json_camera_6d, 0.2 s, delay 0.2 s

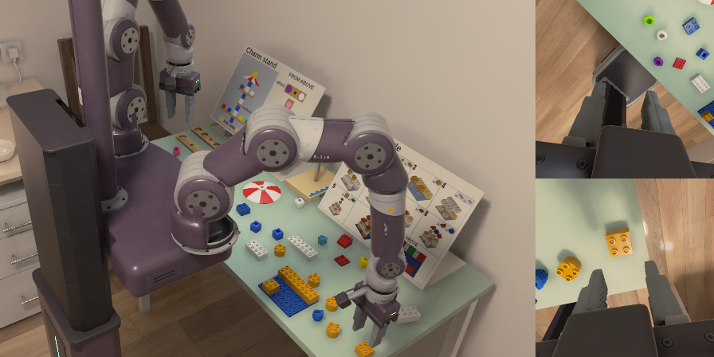R 219 341 1263, -9 82 56, 55 51 -66, 43. L -233 -171 1529, -7 82 57, 94 24 -23, 41. Base. Camera 1057, 7 -83 -56
{"right": {"position": [0.219, 0.341, 1.263], "rotation": [0.829, -0.250, 0.501, 0.552, 0.512, -0.658], "gripper": 0.043}, "left": {"position": [-0.233, -0.171, 1.529], "rotation": [0.320, -0.519, 0.793, 0.945, 0.237, -0.226], "gripper": 0.041}, "base": [0.000, 0.000, 0.000]}

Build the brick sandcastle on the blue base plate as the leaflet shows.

{"right": {"position": [0.222, 0.363, 1.276], "rotation": [0.830, -0.257, 0.496, 0.552, 0.506, -0.663], "gripper": 0.043}, "left": {"position": [-0.233, -0.171, 1.529], "rotation": [0.320, -0.519, 0.792, 0.945, 0.238, -0.226], "gripper": 0.041}, "base": [0.000, 0.000, 0.000]}
